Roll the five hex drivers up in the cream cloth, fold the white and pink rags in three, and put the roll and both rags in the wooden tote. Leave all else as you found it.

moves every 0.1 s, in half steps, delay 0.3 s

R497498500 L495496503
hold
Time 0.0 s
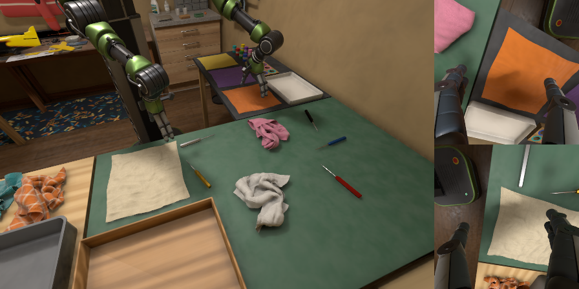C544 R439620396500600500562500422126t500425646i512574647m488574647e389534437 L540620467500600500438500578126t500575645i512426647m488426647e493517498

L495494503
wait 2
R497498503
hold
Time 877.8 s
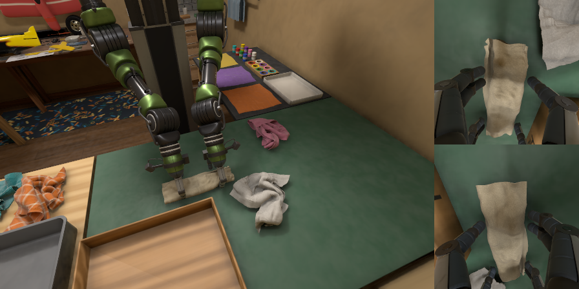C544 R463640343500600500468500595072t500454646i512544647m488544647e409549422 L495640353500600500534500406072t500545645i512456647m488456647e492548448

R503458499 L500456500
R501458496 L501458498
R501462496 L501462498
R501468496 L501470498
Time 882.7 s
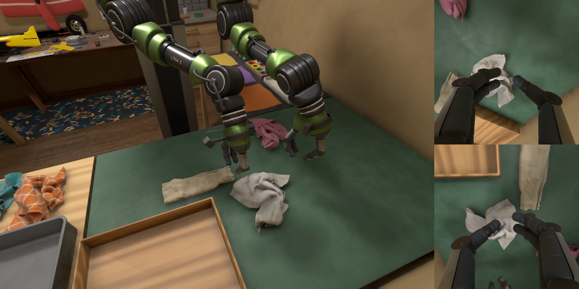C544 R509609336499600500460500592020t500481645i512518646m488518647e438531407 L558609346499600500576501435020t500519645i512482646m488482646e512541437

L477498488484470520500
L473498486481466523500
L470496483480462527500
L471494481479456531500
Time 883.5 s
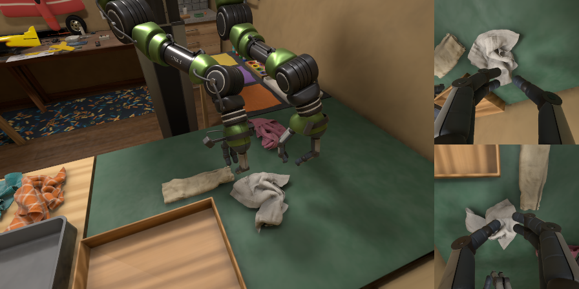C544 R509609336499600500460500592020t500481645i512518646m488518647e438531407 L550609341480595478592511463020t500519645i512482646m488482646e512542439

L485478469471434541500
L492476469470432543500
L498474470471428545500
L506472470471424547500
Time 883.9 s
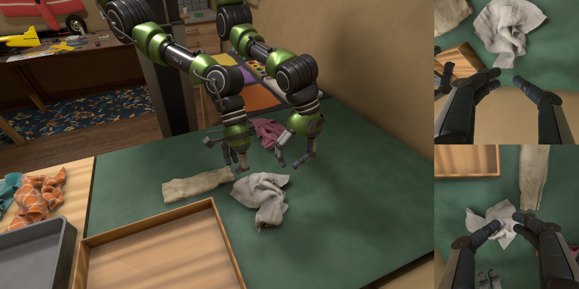C544 R509609336499600500460500592020t500481645i512518646m488518647e438531407 L547606335471585456596528492020t500519645i512482646m488482646e512542440

L513472475472420550500
L522474480472416550500
L530476487474414550500
L538478494474412550500
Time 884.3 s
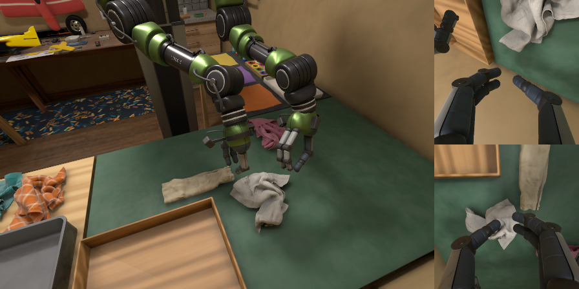C544 R509609337499600500460500592020t500481645i512518646m488518647e438531407 L547602329475569432582552523020t500519645i512482646m488482646e512544442

L544480503476410551500
L547484512478408551500
L550492522480408552500
L550500532481406553500
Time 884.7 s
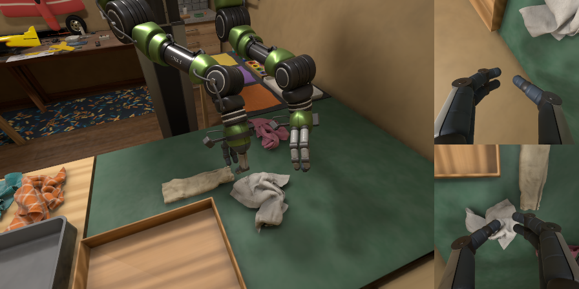C544 R509609336499600500460500592020t500481645i512518646m488518647e438531407 L552598326496552415546577545020t500519645i512482646m488482646e511545444

L548504538481406553500
L546508544484406552500
L542510544485406554500
L539512541485406556500
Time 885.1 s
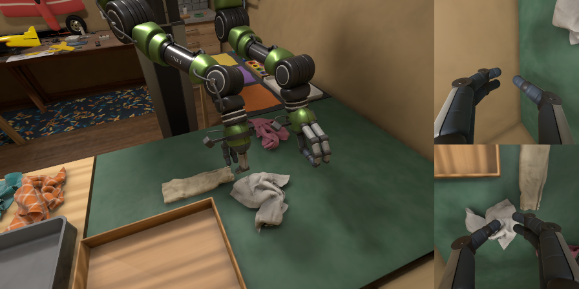C544 R509609336499600500460500592020t500481645i512518646m488518647e438531407 L562597330527546415496588546020t500519645i512482646m488482646e511546447

L532512535483408560500
L525512530484410562500
L515514529486412563500
L505516529489414562500
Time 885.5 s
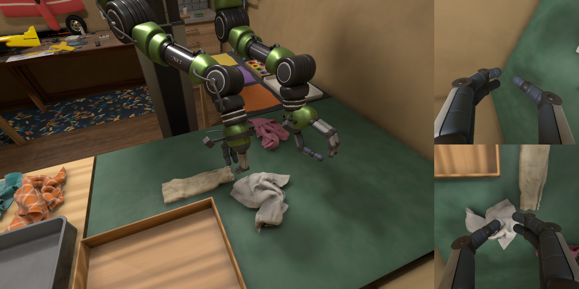C544 R509609337499600500460500592020t500481645i512518646m488518647e438531407 L569599337553552433449583523020t500519645i512482646m488482646e511546448

L494518530493418561500
L486516529496422560500
L478514526496428558500
L472512524499432557500
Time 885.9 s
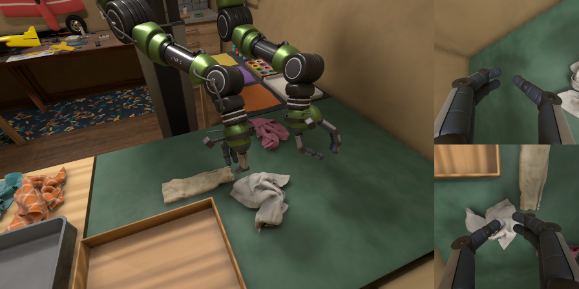C544 R509609336499600500460500592020t500481645i512518646m488518647e438531407 L573602342560568458421560484020t500519645i512482646m488482646e513545446

L467508520500436553500
L462504516503440552500
L459502513502446547500
L460498511503450546500
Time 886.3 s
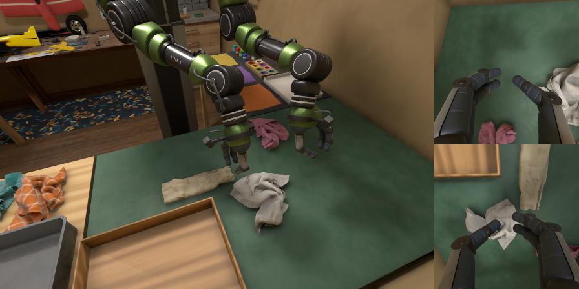C544 R509609336499600500460500592020t500481645i512518646m488518647e438531407 L569605346547586479420532450020t500519645i512482646m488482646e515543443

L461496508504456542500
L464492506504460537500
L466492505505466534500
L471492505505472529500
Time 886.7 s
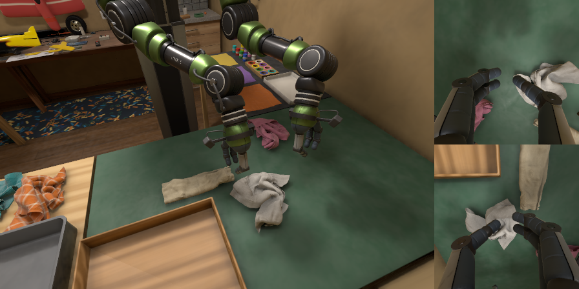C544 R509609336499600500460500592020t500481645i512518646m488518647e438531407 L563606349527596492433513427020t500519645i512482646m488482646e517542442

L474492501504476525500
L478492501502482520500
L483492500501486515500
L487494502501492509500
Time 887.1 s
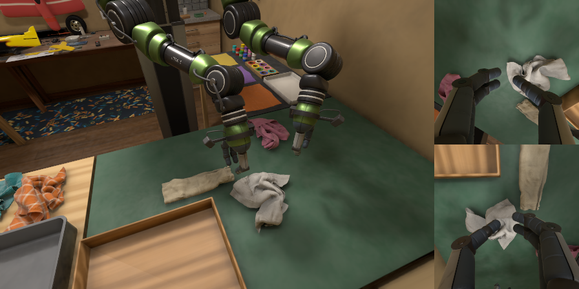C544 R509609336499600500460500592020t500481645i512518646m488518647e438531407 L557605349509600499447503415020t500519645i512482646m488482646e518541440

hold
L495496502
L497496501500498500500
hold
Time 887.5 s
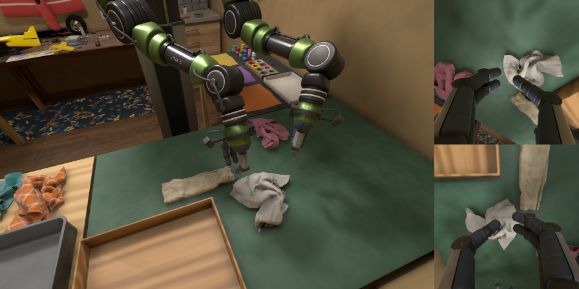C544 R509609336499600500460500592020t500481645i512518646m488518647e438531407 L555605349500600500454500411020t500519645i512482646m488482646e519540440

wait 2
R497500501 L497500501
R497510501e503508497 L497510501e504508495
R497524501e503524497 L497524501e504524495
R497542501e503540497 L497542501e504540495
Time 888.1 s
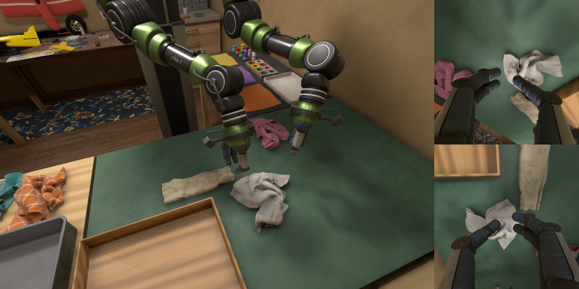C544 R509609336499600500460500592020t500481645i512518646m488518647e438531407 L555604349500600500454500411020t500519645i512482646m488482646e519541440

R497558501e504546495 L497558501e504548495
R497564501e506548494 L497564501e504552495
R497564501e504550495 L497564501e504552495
R497556501e503552497 L497556501e504552495
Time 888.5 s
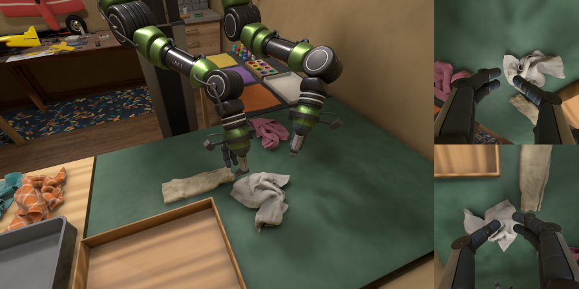C544 R509612337499600500460500592020t500481645i512518646m488518647e438534407 L555608349500600500454500411020t500519645i512482646m488482646e519544440

R497554501e503552497 L497554503e504552495
R497552501e503552497 L497552503e503552497
R497554503e503552497 L497554503e503552497
R497552501e503552497 L497552501e504552495
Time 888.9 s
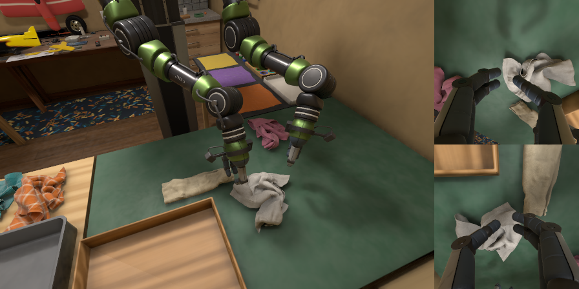C544 R509623336499600500460500592020t500481645i512518646m488518647e438543406 L555619349500600500454500411020t500519645i512482646m488482646e519553440

R497548501e501554498 L497548501e504552495
R497536501e498554499 L497536501e501550496
L497520501
hold
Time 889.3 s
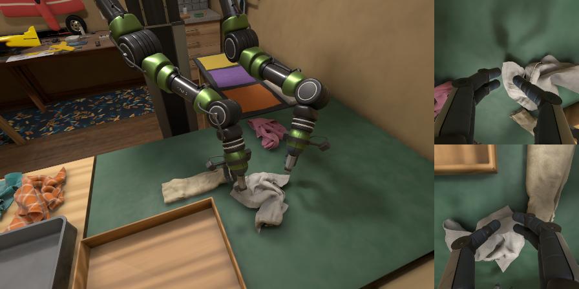C544 R509632337499600500460500592020t500481645i512518646m488518647e438552406 L554628350500600500454500411020t500519645i512482646m488482646e519562440

hold
hold
R497504503500498500500 L497504501
R497506501500496500500 L497508501
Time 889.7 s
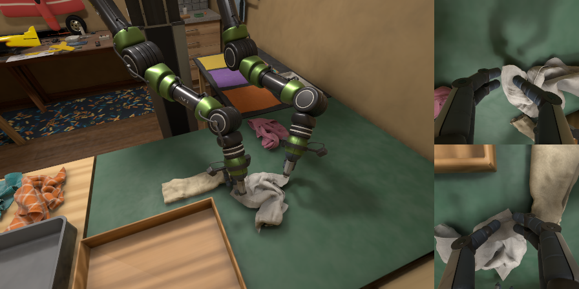C544 R509637336500600500460500592020t500481645i512518646m488518647e438559407 L555633349500600500454500411020t500519645i512482646m488482646e519569440

R499510504500492500500 L499516504
R499514504500488500500 L499520504502502501500
R499516504502486501500 L498524506
R499516504503486499500 L499524504503502499500
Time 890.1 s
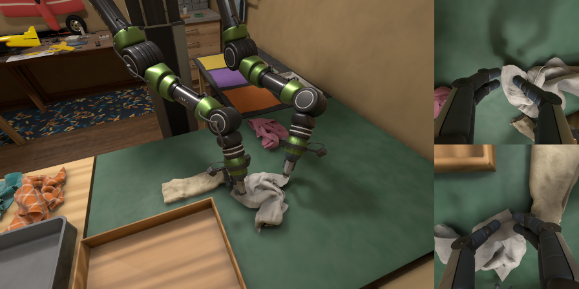C544 R509638337499600500459499591020t500481645i512518646m488518647e438559407 L554634349500600500454500411020t500519645i512482646m488482646e519569440

R499514504503488499500 L498524506
R499514504501490498500 L497522503
R499512502500494500500 L497520503
R497510501 L497516501
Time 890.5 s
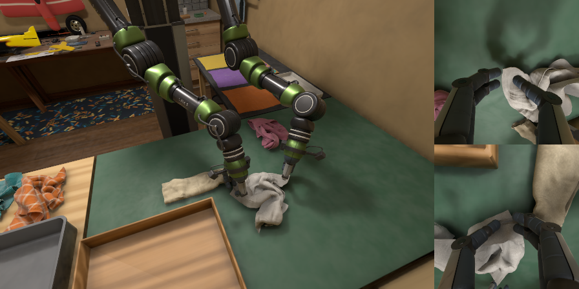C544 R509640337499600501453499588020t500481645i512518646m488518647e438558406 L555637350500600501454501411020t500519645i512482646m488482646e519568439

R497510501 L497516501
R497510503 L497514501
R497510503 L497514501
R497508503 L497514503
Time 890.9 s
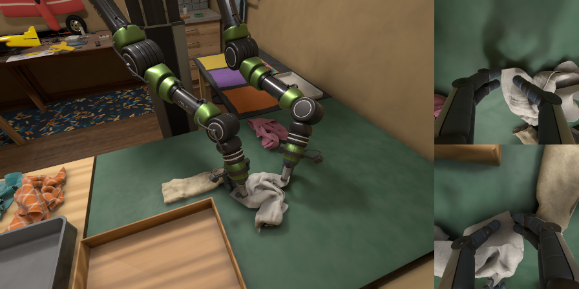C544 R509643337499600501449498586020t500481645i512518646m488518647e439557405 L555641350500600502453502412020t500519645i512482646m488482646e520568439

R497506503 L497512501
R497506503 L497508501
hold
hold
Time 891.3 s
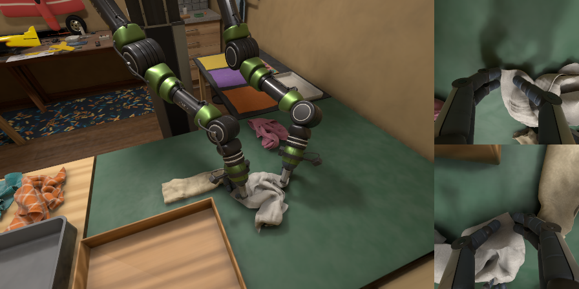C544 R509645337499600501449498586020t500481645i512518646m488518647e439556404 L555644350500600502453502412020t500519645i512482646m488482646e520568438

Rt500499501
hold
Rm500499500
Lt500501501
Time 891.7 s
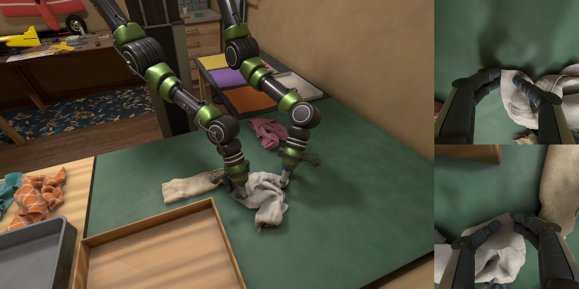C544 R509645337499600501449499586019t500482645i512518646m488519646e440556404 L554645350500600501454501411020t500519645i512482646m488482646e520567438

Rt500504501i500495500m500495500 Lt500496500i500504500m500504500
hold
Rt500504500m500495500 Lt500496500i500504500m500505500
Rt500500499i500495500m500495500 Lt500496500i500504500m500505500
R494506506t500499500i500495500m500495500 L499502504t500496500i500504500m500505500
Rt500499500i500495500m500495500 Lt500496500i500504500m500505500
Ri500495500m500495500 Lt500496500i500505500m500505500
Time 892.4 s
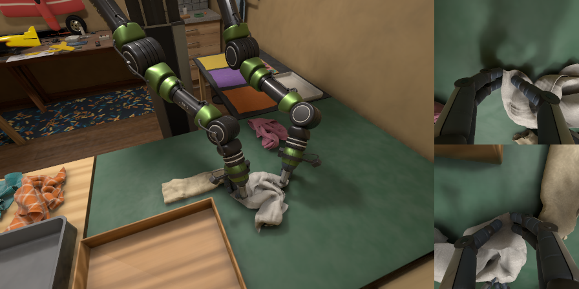C544 R510644337500600501449499586013t500484646i512514646m488514647e440556404 L554645350500600501453501411013t500516645i512486646m488486646e520567438

Ri500495500m500495500 Lt500496500m500505500
Ri500495500m500495500 Lt500496500i500505500m500505500
Ri500495500m500495500 Lt500496500i500505500m500505500
Ri500495500m500494500 Lt500496500i500505500m500505500
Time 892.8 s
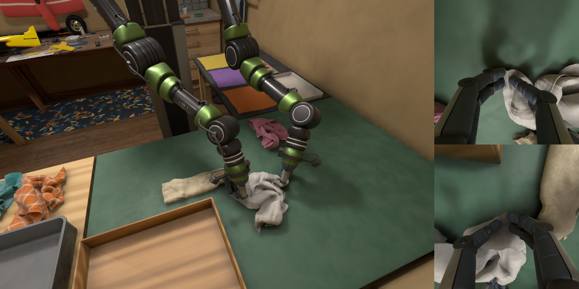C544 R510645337500600501449499586009t500483645i512508647m488510647e440556404 L554645350500600501453501411005t500512645i512490646m488491647e520567438

Ri500496500m500494500 Lt500501500i500505500m500506500
Rt500501500i500499499m500498499 Lt500499500i500502500m500503499
Rt500505498i500497498m500496498 Lt500495498i500504498m500505497
Rt500509497i500494497m500495497 Lt500491497i500506497m500507497
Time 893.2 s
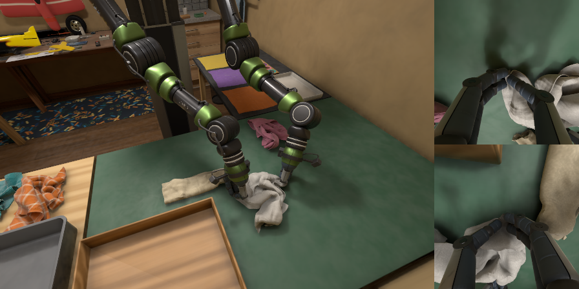C544 R510645337500600501449499586004t500483645i512503647m488505647e440556404 L554645350500600501454501411000t500509646i512494647m488495648e520567438

Lt500490496m500508496
Li500506497
hold
hold
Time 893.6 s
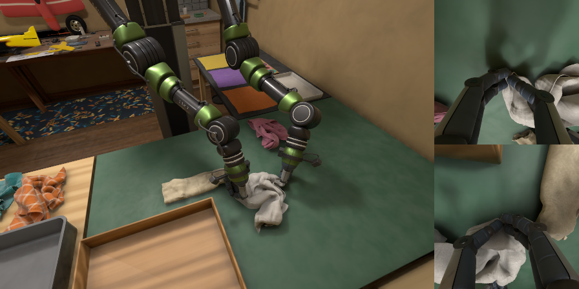C544 R510645337499600501449499586000t500486644i512500646m488501645e440556404 L554645350500600501453501411000t500509645i512496647m488496647e520567438

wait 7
Rt500510496i500491496m500494497 Lt500485493i500511495m500512494
Rt500519491i500485492m500487493 Lt500477487i500517490m500519489
Rt500522488i500482489m500485491 Lt500473484i500520488m500522487
Ri500482489m500486492
Ri500482489
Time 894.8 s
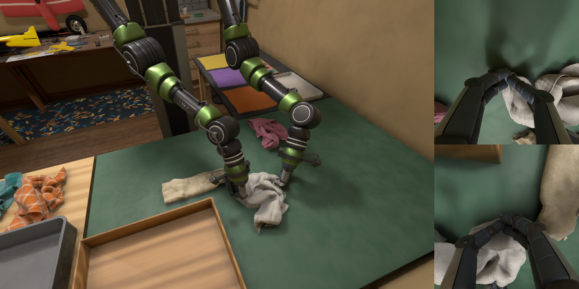C544 R510645337499600501449499586000t500489643i512499646m488498644e440556404 L554645350500600501453501411000t500509645i512497647m488496647e520567438

hold
hold
hold
R497498503 L499498504
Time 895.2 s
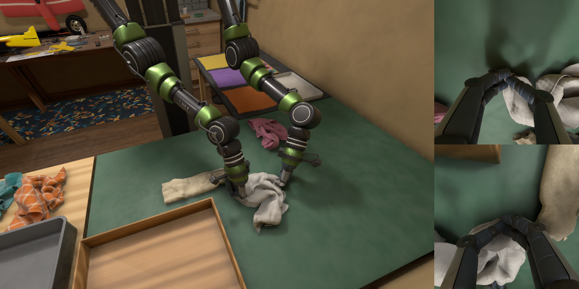C544 R509645337499600501449498586000t500493642i512499645m488496643e440556404 L554645350500600501453501411000t500508644i512497646m488497647e520567438

R497494503 L499494504
R497490503 L499488504
R497484503 L497484503t500475485
R497478503 L497478503500498500500
R495474502498502499500 L496474505498496499500
R494470504498506499500 L495468507498492499500
R496468505498508499500 L495466507497490501500
